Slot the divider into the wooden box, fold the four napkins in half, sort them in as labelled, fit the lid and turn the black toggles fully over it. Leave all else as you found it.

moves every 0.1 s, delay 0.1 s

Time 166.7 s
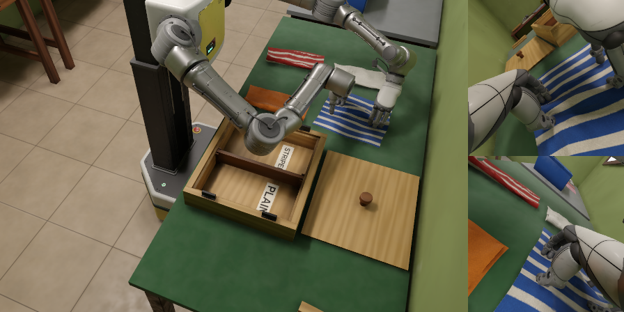C551 R600765525501600501544499590039t514520634i525576636m507576635r489572631e525716443 L635765506499600498543502590035t514478634i525429635m507424635r489429631e592700592

Rt501505500i500492499m500495500r500495500 Lt501495500i500505500m500505500r500505500
Rt501505500i500495500m500495500r500495500 Lt501494500i500505500m500505500
Rt501505500i500496500m500495500r500495500 Lt501494500i500506500m500505500r500505500
Rt501506500i500495500m500495500r500495500 Lt501493500i500506500m500505500r500505500
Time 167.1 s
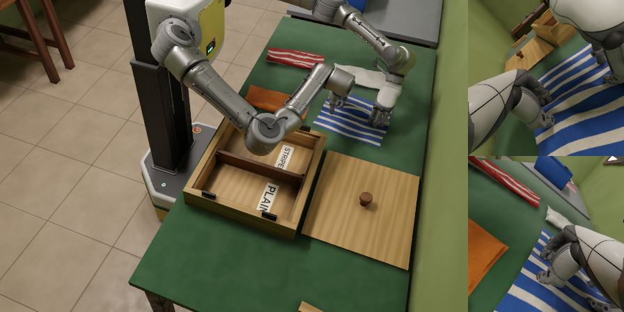C551 R600765524501600501544499590029t514523634i525567635m507569635r489565631e525716443 L635765506500600499543501590027t514476634i525435636m507431635r489434631e592699592

Rt501507500i500495500m500495500r500495500 Lt501492500i500506500m500505500r500505500
R499501500500500500500t501503500i500495500m500495500r500495500 Lt501492500i500507500m500505500r500505500
Ri500495500m500494500r500495500 Lt502491499i500507499m500505500r500505500
Ri500495500m500494500r500495500 Lt502490499i499507498m500505500r500505500
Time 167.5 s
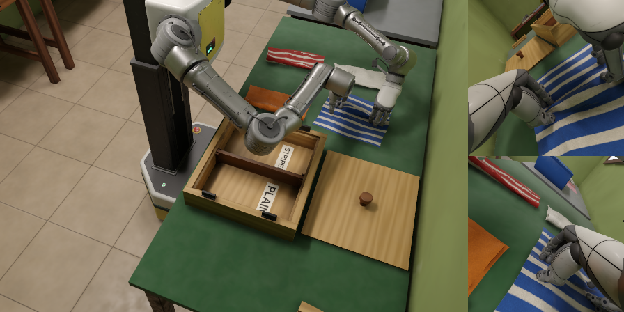C551 R600765524500600500544500590022t514524635i525561636m507563636r489559631e525716443 L635765506500600499543501590016t515472635i526443636m507437635r489440631e592699592

Ri500494500m500494500r500495500 Lt502490499i499505499m500505500r500505500
Ri500494499m500494499r500495500 Lm500505500r500505500
Ri500493499m500494500 Lt501492500m500506500r500504500
Rt501507499i499498499m500498499 Lt501492500m500506500
